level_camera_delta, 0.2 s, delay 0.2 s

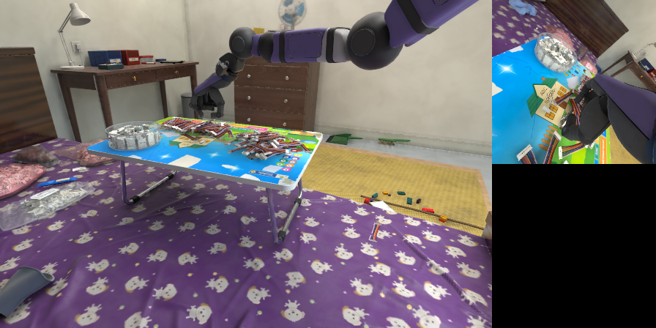R -114 209 825, 0 100 0, -90 0 44, 10, tips 17 27 104, 18 68 105, 6 37 87, -9 31 79, -19 32 71. Base. Camera 494, 0 40 92, 100 1 0

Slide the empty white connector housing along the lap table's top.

R500512500500500500501t500500500i500500500m499500500r500500500l500500500 B500500500
